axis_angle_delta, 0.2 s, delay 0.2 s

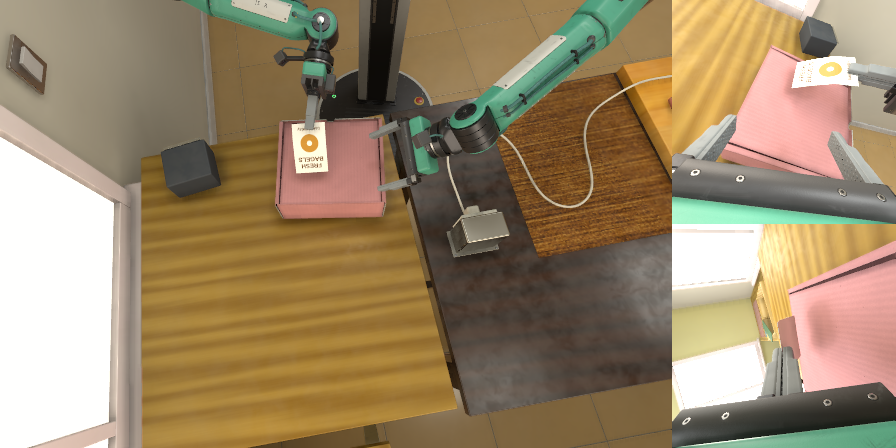R 603 -148 1070, 92 -7 -39, -39 -4 -92, 0. L 680 17 1061, 6 -79 -61, -95 -23 20, 110. Base. Camera 1067 -4 1782, -31 -8 -95, -10 99 -5

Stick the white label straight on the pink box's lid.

right position: 0.2 4.6 -0.2; rotation: -0.39 0.54 -0.75 2.9; gripper: 0.0
left position: 0.0 0.1 0.0
